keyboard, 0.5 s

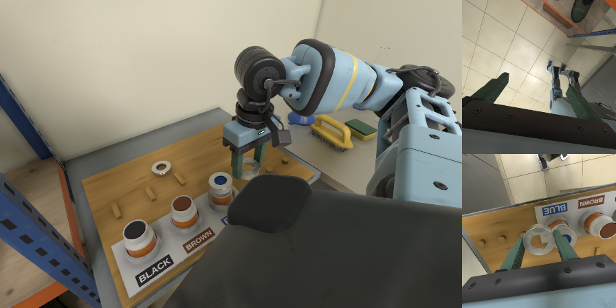R 37 328 350, -4 100 0, -77 -3 -64, 54. L -331 161 -279, 0 100 0, 55 0 83, 110. Base. Head -56 40. Camera 455, 0 64 77, 100 0 0

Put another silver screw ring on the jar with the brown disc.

R> a81 r7 s42 i1 q18 j2 x10
